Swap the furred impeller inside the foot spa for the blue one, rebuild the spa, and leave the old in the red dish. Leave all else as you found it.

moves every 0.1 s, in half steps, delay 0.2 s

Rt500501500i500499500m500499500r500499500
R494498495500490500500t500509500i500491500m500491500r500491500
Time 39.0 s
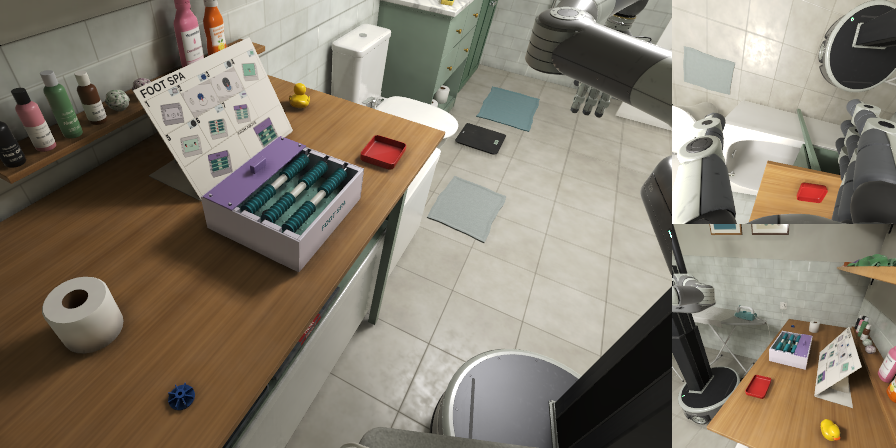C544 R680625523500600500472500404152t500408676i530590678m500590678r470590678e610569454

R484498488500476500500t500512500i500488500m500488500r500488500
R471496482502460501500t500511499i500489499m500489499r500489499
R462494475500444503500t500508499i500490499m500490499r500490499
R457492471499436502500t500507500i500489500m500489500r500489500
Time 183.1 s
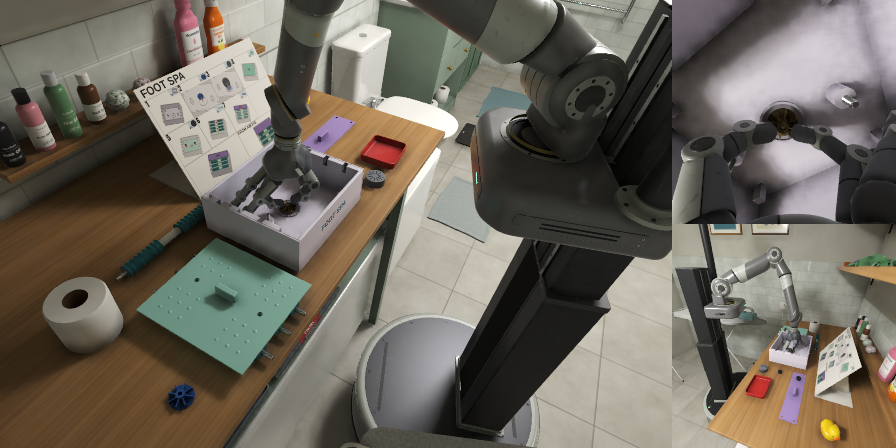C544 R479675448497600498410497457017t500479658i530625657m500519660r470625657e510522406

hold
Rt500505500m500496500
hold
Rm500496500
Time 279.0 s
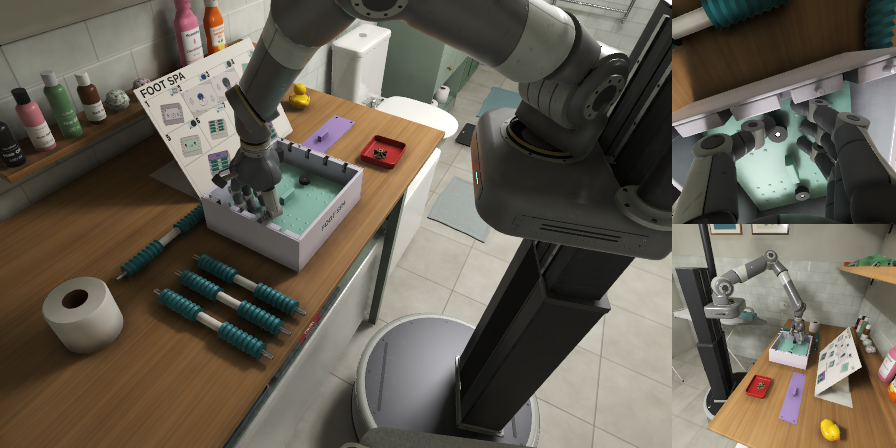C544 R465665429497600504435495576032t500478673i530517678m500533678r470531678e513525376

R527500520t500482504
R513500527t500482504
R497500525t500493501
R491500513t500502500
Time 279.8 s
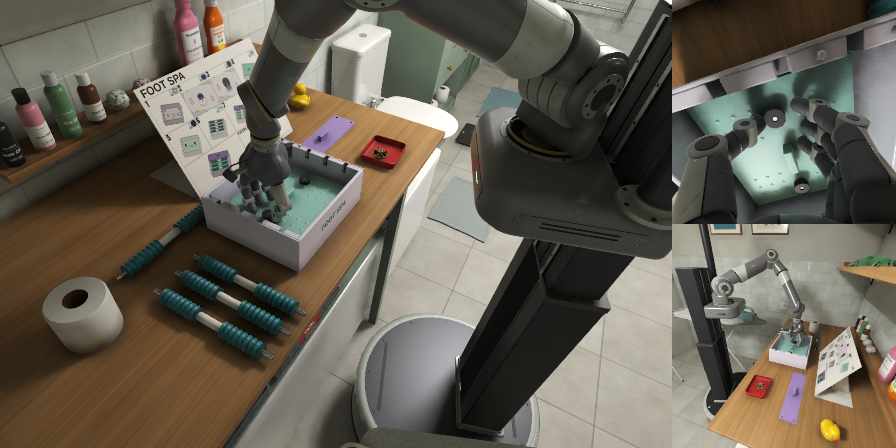C544 R469665434497600504435495575046t500464677i530517678m500533678r470531678e513524379

R484498491t500517495
R481498491t500518495
R480498493t500518494
R482498494t500517495
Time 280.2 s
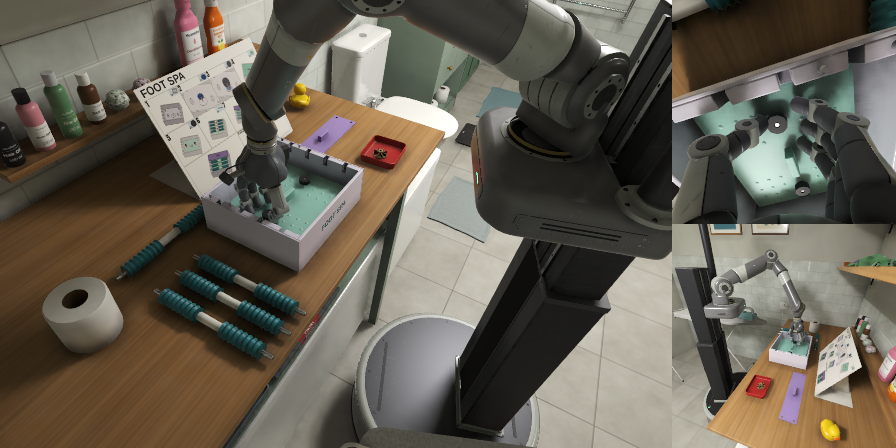C544 R467666431497600504434495575042t500468676i530517678m500533678r470531678e513525377

R491498496
R508500496t500506499
R521500498t500496502
R525500506t500486504
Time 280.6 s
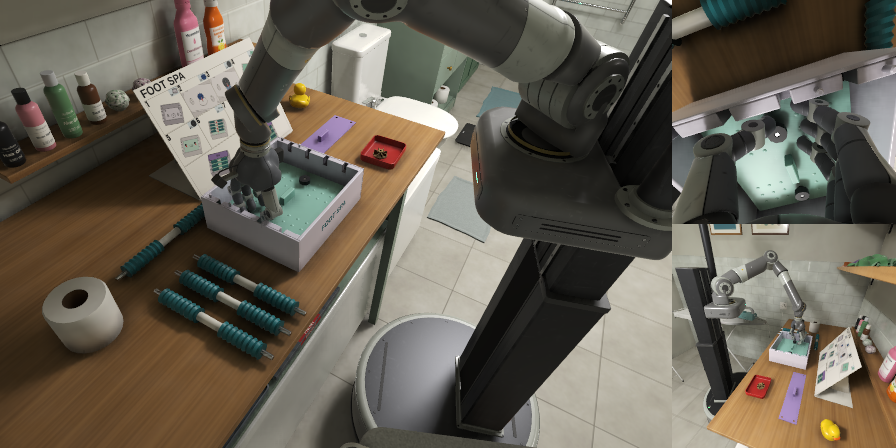C544 R465665429497600504435495576030t500479673i530517678m500533678r470531678e513525375

R521500515t500482505
R512502514t500481504
Rt500492501
Rt500501499
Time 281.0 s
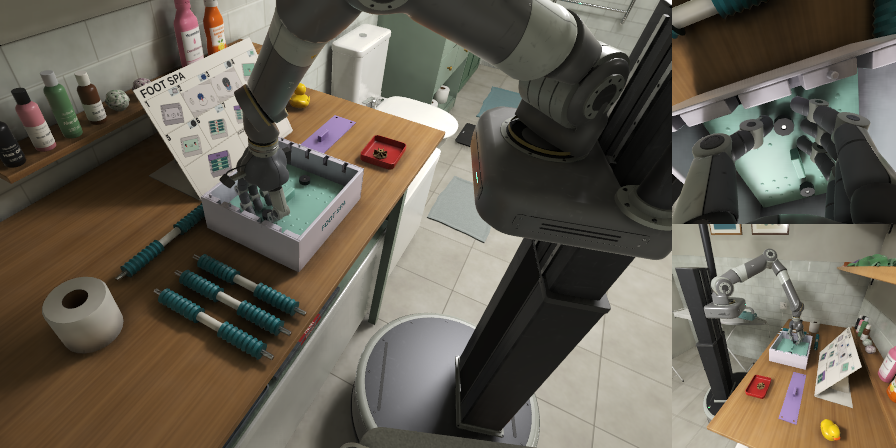C544 R469665431496600504435495576042t500468677i530517678m500533678r470531678e514523377

Rt500507498
R500496500
R500478500
R500458500
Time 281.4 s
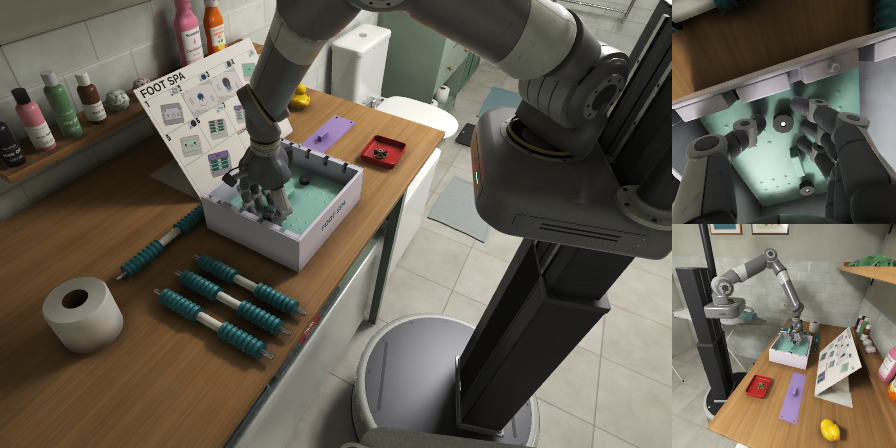C544 R469665431496600504435495576044t500466676i530517678m500533678r470531678e514522377

R500438500e527466487
R503428500t500501500e531462485
R500436500
R500456500
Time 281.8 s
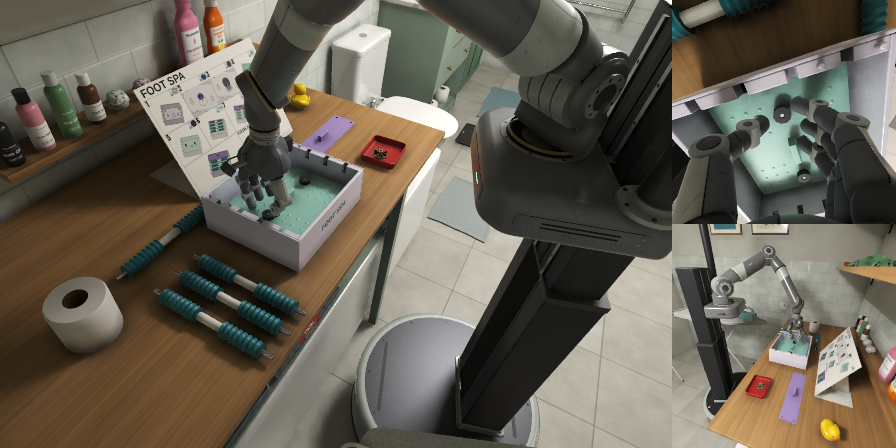C544 R469657431496600504435494576041t500468676i530517678m500533678r470531678e518517376

R499478502
hold
R500500500
hold
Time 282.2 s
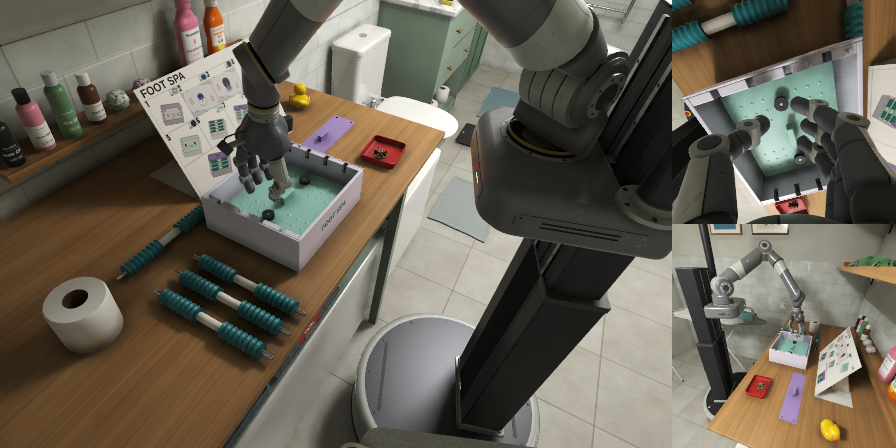C544 R469646431496600504435494575041t500469676i530517678m500533678r470531678e522511374

Ri500501500r500501500
Rt500491503i500515504m500508502r500513503
Rt500471507i500548506m500527505r500545503
Rt500452504i500581495m500545503r500566495
Rt500447498i500582484m500548498r500571483
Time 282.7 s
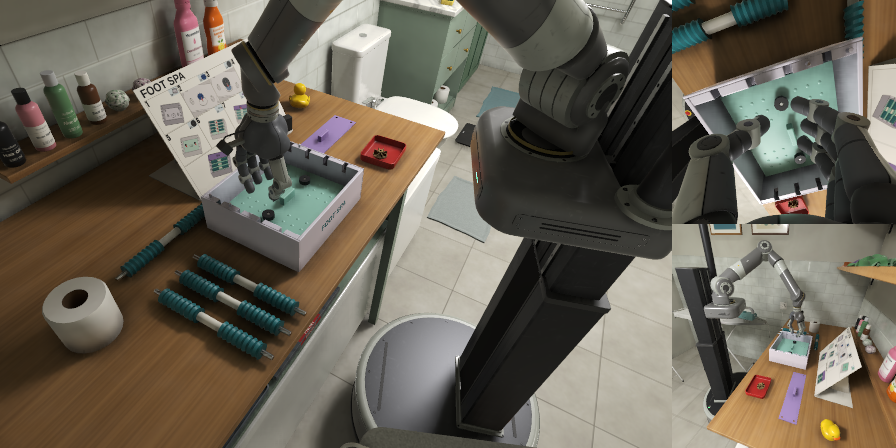C544 R469646431496600504435495575043t500468676i530519679m500534679r470533679e522511374

Ri500557480m500534495r500548481
Rt500477494i500527485r500524487
Rt500490496i500515489r500515489
Ri500513490r500511491
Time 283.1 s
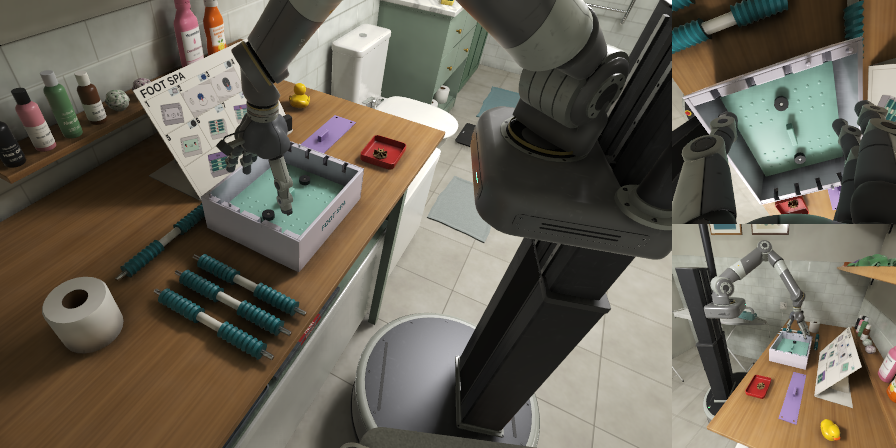C544 R469646431496600504435495575150t500414679i530610669m500587680r470612667e522511374

R500498500t500502499m500497500
R498490499t500510499m500489499
R496482499t500511500
R485480497500498500500t500510499m500490499
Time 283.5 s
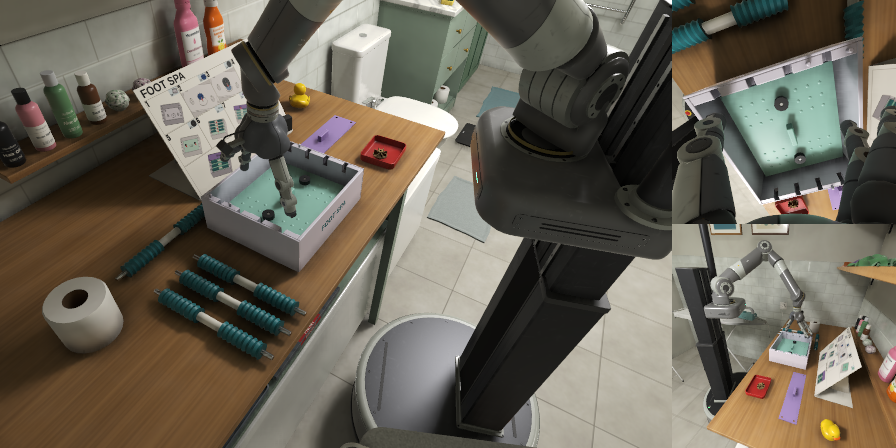C544 R469646431496600504435495575152t500409676i530624658m500589679r470622660e522511374

R472482494500496500500t500508499m500489500
R457488491500492500500t500507499m500488500
R445494490500490500500t500506500m500488500
R435500487500488500500t500507500m500488500
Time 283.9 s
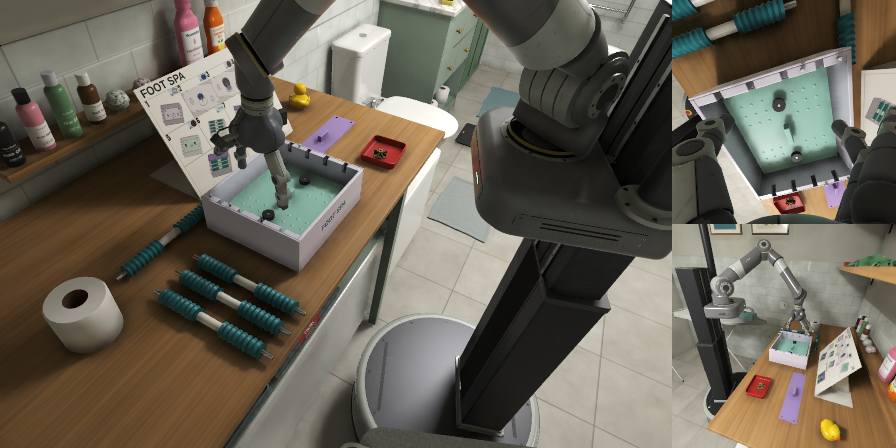C544 R465642430496600504433494574127t500423676i530625657m500573678r470620661e523511374

R429504485502488501500t500507500m500488500e477536498
R429508485502488501500t500508500m500488500e476540500
R430512484500488503500t500508500m500488500e474540506
R431514487500488503500t500509500m500488500
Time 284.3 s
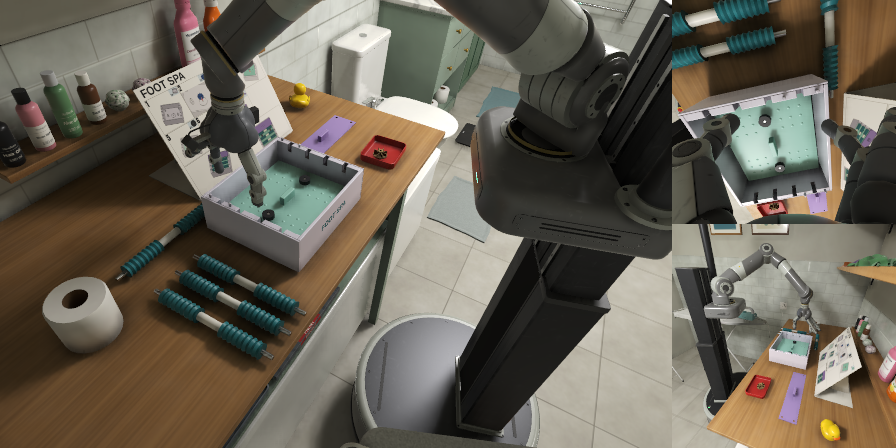C544 R450642426496600504426494568105t500430676i530625657m500559678r470620661e517519374

R432518485499488502500t500509500m500488500
R432522485500488503500t500510500m500488500
R433526486500488503500t500510500m500488500
R436532486500488503500t500510500m500488500
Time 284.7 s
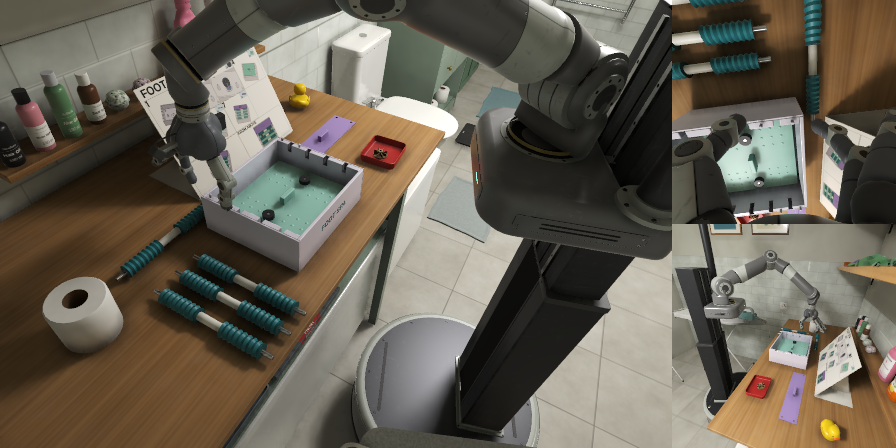C544 R436645423496600504421494561086t500438676i530625657m500546678r470620661e512526376

R438536490500490503500t500509500m500488500
R444542489500490503500t500511500m500488500
R451546489500490503500t500512500m500495500
R464548491t500512500m500495500
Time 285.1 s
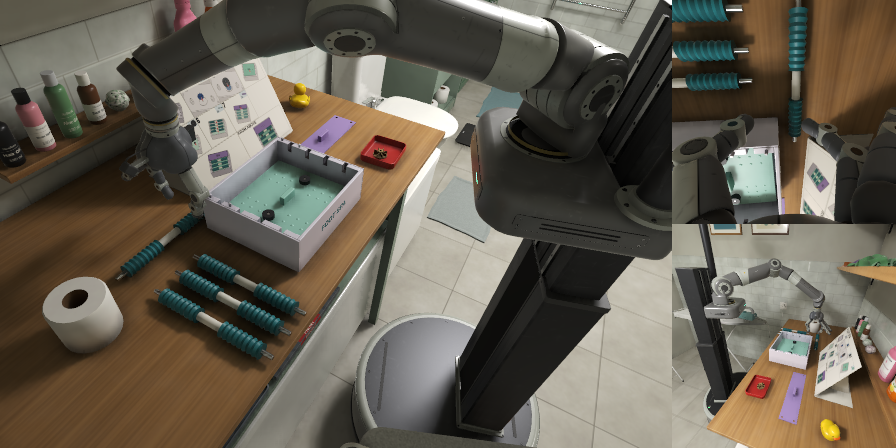C544 R420653420495600504416493553058t500449676i530625657m500531678r470620661e505543382

R475544497498496503500t500512500m500498500
R487536498t500513500
R494526501t500513500
R498514499t500504499i500499501m500493498r500503497
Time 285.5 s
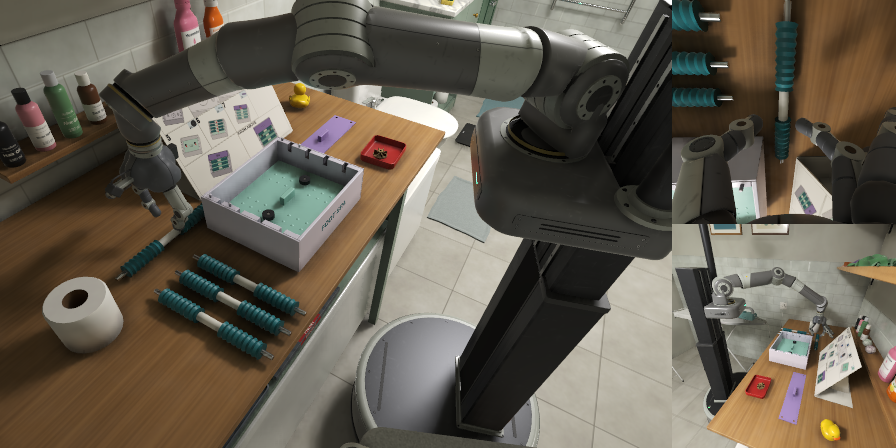C544 R413663419494600503413493549040t500462676i530625657m500525678r470620661e501553386

Rt500503499i500499500m500499500r500504496e503502492
R502498501502500501500t500504499m500495499
Rt500503500i500501499m500503501
R500504500i500505496
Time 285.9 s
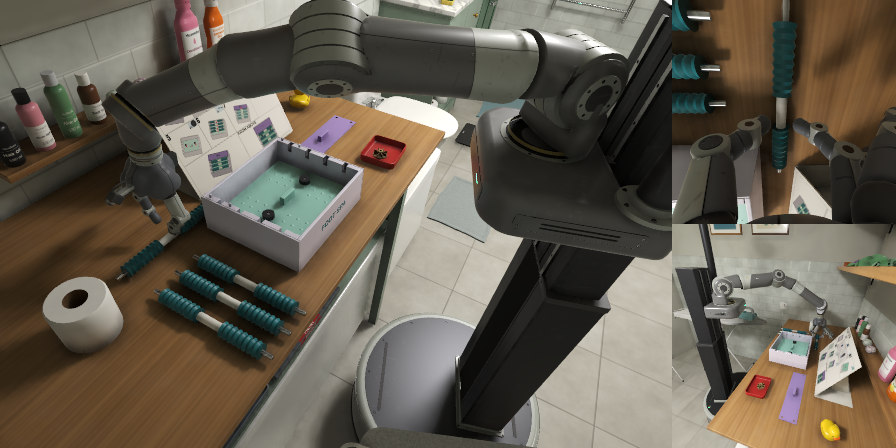C544 R413666419493600504413492549029t500470676i530623659m500522677r470620661e501554385

R500528500i500505496
R500552500
R500554500
R500538500
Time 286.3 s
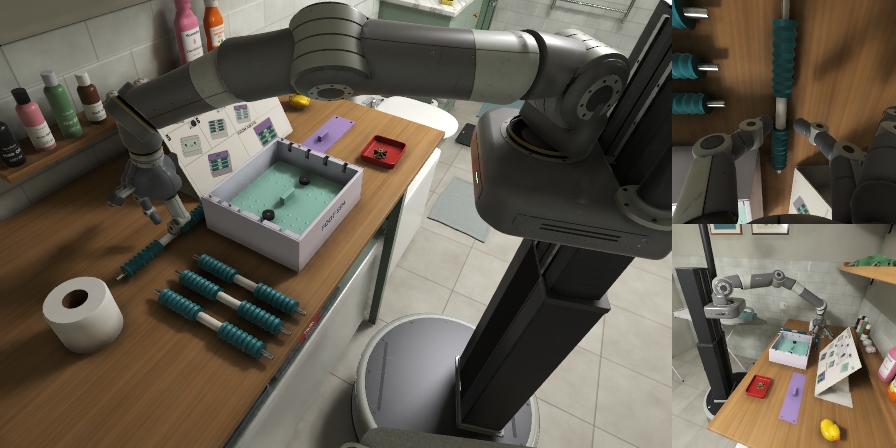C544 R413668418493600504413492549028t500473676i530624657m500524678r470620661e501556386

R500518500
hold
hold
hold
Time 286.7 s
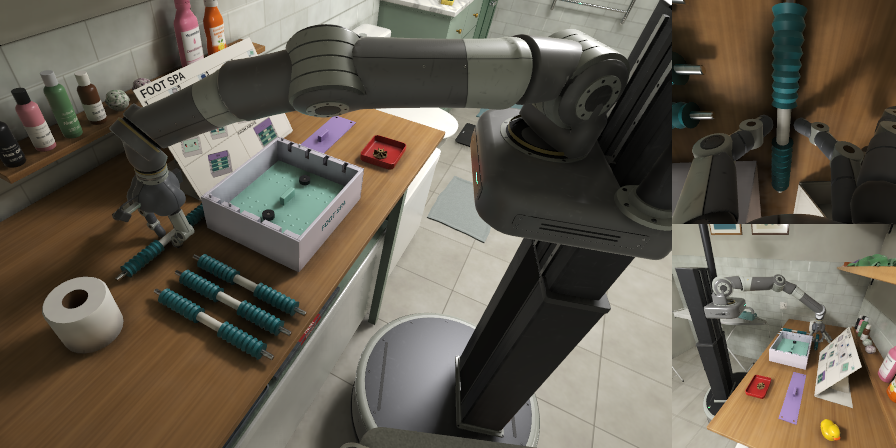C544 R413677418493600504413492549028t500473676i530623658m500524678r470620661e500562387

Rt500507501i500503497m500496501r500503497
Rm500491497
Rt500507500m500491497
Rt500507499i500503497m500491497r500503497
Rt500507499m500491497r500503497
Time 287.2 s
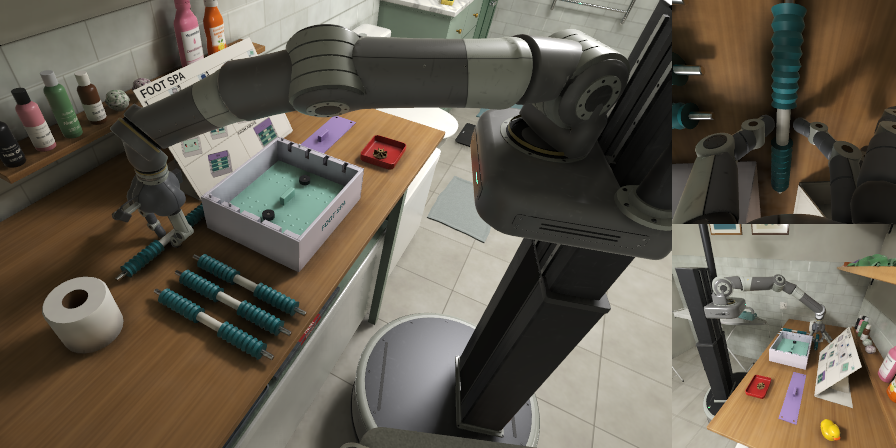C544 R413677418493600504413492549022t500476676i530624658m500521678r470618662e500562387

Rt500510499
Rt500510498r500503497
Rt500511497r500503497
Rt500513495m500491496
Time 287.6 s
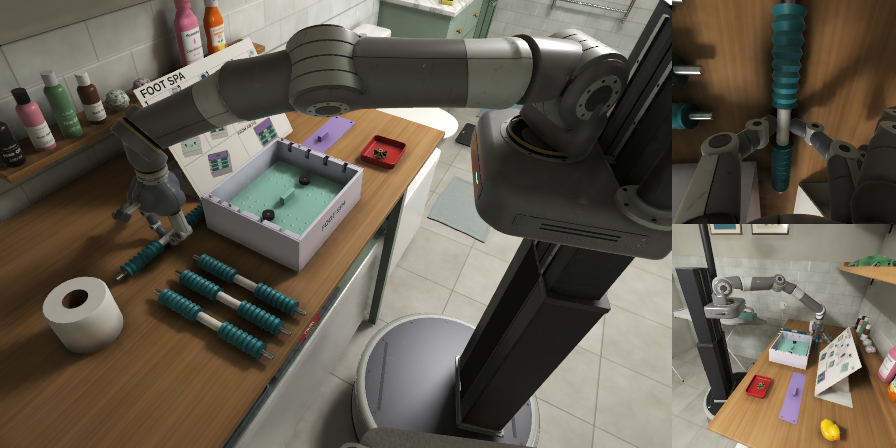C544 R413677418493600504413492549014t500480677i530624658m500517676r470616664e500562387

Rt500514494r500504497
Rr500504497
hold
R500496500
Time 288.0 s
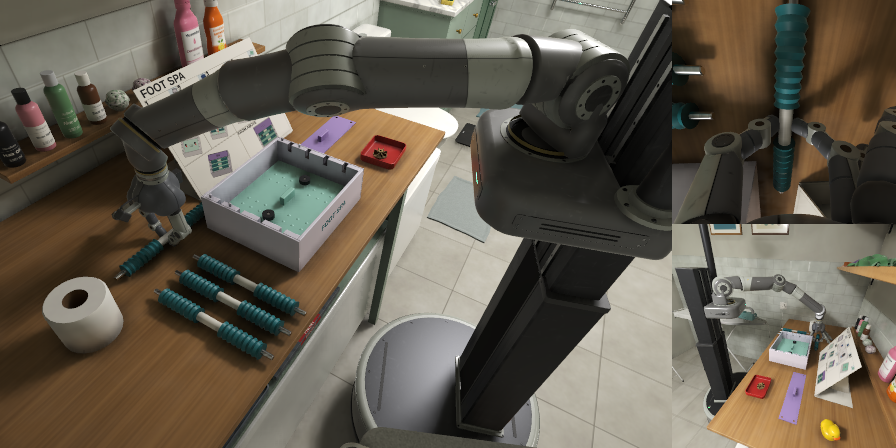C544 R413677418493600504413492549013t500484676i530624658m500519677r470614666e500562387

R500476500
R500448500
R502418501
R502398501e512438484
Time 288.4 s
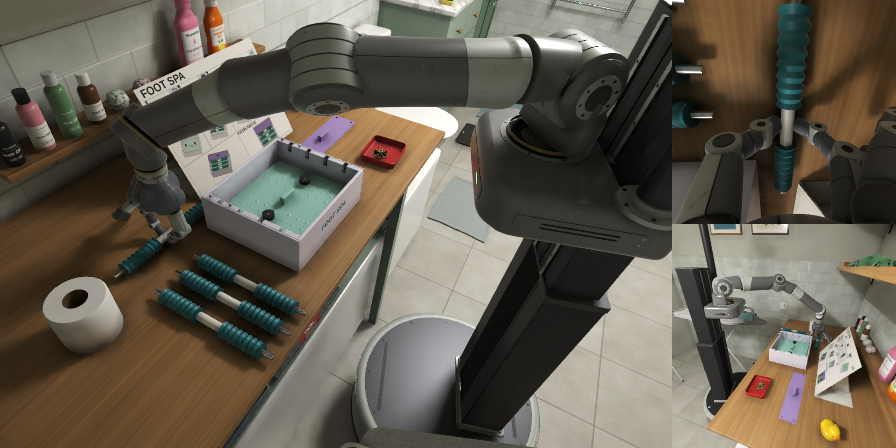C544 R413675418493600504413492549012t500485675i530624658m500521677r470618663e500561387

R500400500
R506416499500502497500
R528434506498502496500
R555446513496500492500
